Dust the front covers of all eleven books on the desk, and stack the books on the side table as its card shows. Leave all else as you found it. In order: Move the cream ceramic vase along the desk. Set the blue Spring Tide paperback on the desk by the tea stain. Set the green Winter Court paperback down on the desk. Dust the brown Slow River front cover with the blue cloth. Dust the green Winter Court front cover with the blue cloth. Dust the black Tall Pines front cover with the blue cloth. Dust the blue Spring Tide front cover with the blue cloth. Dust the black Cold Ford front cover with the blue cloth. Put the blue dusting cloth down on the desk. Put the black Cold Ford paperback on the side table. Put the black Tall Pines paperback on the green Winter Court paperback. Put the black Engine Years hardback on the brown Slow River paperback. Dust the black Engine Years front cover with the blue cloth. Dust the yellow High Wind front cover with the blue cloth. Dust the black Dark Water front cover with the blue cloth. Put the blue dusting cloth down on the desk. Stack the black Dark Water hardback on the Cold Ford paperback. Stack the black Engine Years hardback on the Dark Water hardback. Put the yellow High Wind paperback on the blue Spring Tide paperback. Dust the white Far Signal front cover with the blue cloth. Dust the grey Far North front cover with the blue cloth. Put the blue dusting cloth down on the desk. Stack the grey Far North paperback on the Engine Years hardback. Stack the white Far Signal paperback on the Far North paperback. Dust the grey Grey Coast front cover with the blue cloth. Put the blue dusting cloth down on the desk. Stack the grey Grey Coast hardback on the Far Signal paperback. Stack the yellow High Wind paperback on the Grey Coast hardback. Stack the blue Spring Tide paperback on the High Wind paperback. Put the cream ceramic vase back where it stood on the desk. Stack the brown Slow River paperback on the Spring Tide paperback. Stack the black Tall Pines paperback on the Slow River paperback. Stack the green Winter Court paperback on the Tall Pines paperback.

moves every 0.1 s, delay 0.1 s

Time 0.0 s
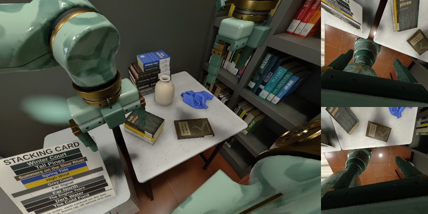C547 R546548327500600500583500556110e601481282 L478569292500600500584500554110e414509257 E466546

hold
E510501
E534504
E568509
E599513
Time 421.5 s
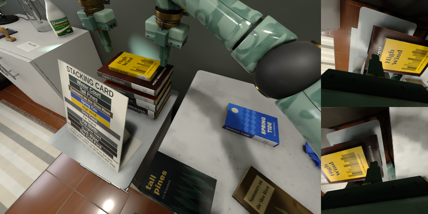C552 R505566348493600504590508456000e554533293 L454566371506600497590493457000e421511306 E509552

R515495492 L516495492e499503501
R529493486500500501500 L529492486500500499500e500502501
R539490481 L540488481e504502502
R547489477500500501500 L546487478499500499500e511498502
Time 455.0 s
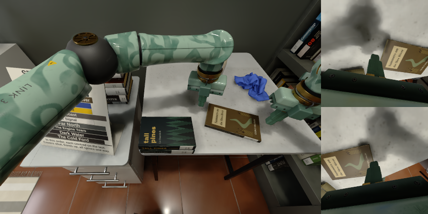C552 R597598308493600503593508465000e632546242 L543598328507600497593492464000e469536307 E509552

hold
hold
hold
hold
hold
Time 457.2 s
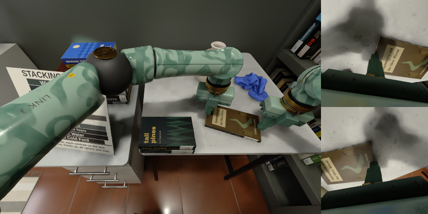C552 R593605308492600503593508465000e632549243 L549605324507600497593492465000e476541304 E509552

hold
hold
hold
hold
hold
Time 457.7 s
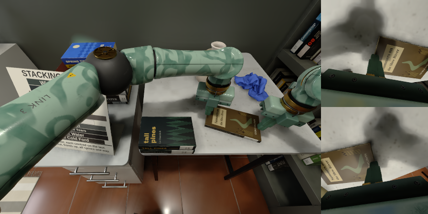C552 R593605308492600503593508465000e632549243 L549605324507600497593492465000e476541304 E509552

R505498498 L494499501
R510498496 L489499503
R512501495 L487501504
R510505495 L489505503
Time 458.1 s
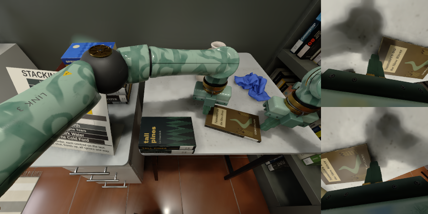C552 R596604307492600503593508465000e632548242 L546605325508600497593492465000e473540306 E509552

R505508498 L494508502
R498509501 L501509499
R493506502 L507506497
R491502502 L509502496
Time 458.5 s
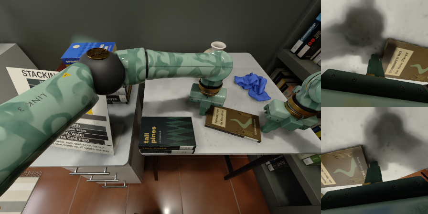C552 R597608307492600502593508465000e633549240 L545608325507600497593492465000e471542306 E509552

R490499503 L510500496
R491499503 L509500497
L507500496
L507500495
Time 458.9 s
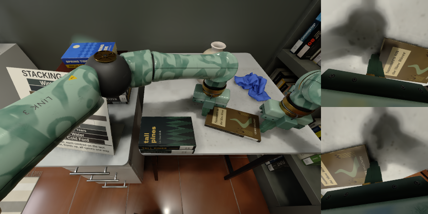C552 R595608308494600502593506464000e632550243 L547608325506600498594494465000e475543305 E509552

hold
hold
R492493501 L507493495
R491485501 L505485495
R486475503 L499476497
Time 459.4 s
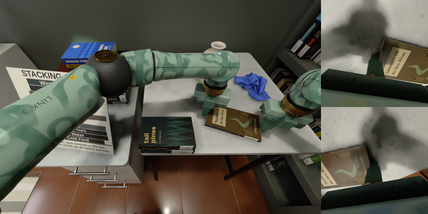C552 R595607307495600502593505464000e632550243 L547607325505600498594495465000e475542304 E509552

R478470505 L491470499
R468465509501499503500 L481465502
R459462511 L472462504
R455460512 L468460505498499497500
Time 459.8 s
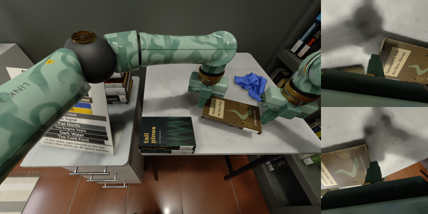C552 R588595310494600502593506465000e630546247 L539595327505600499594495465000e468535308 E509552

R455460512501498502500 L467459505
R455460512 L467459505498499498500
R455460512 L467460506
R455460512 L467460506
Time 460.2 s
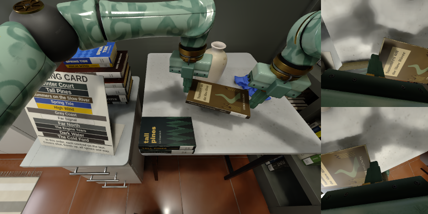C552 R570577316495600502594506466000e622535263 L521577332506600499594495467000e448523311 E509552

R455460513 L467460506498499498500
R454462516501498503500 L466462509
R454465520 L466465514
R454472527501499502500 L466472521498499497500
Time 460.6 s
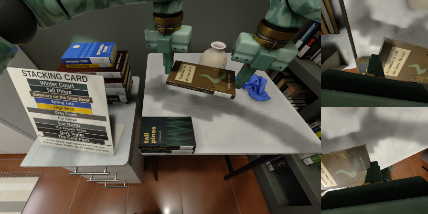C552 R556563322494600502594506468000e613526272 L507564337505600499594495468000e438516310 E509552

R455479534501499502500 L467480528
R457488540 L470489534
R459494544502499503500e447503526 L473494538499499498500
R461497545e443506523 L475497538
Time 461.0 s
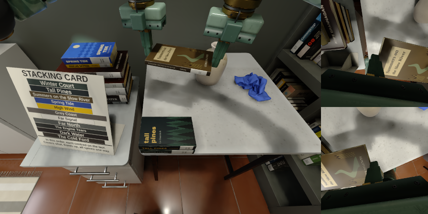C552 R541556337495600501595505468000e594519284 L492557351506600498595494469000e431514309 E509552

R463497542 L478498536
R469497531502499502500 L485498527
R477498520 L493499516
R485498510 L501498505
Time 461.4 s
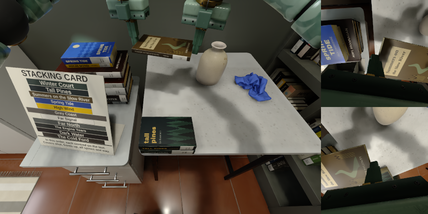C552 R530556352495600500595505469000e571520291 L481557366506600498595494470000e435517310 E509552

L506498499
hold
R492498499
hold
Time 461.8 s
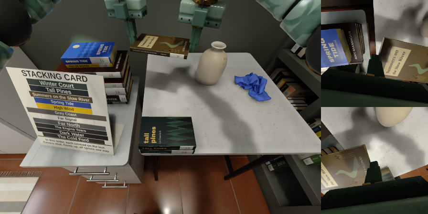C552 R529556353495600501595505469000e566520292 L480557368505600499595494470000e435517310 E509552

B501501503
B504504509
B506507516
B509509522
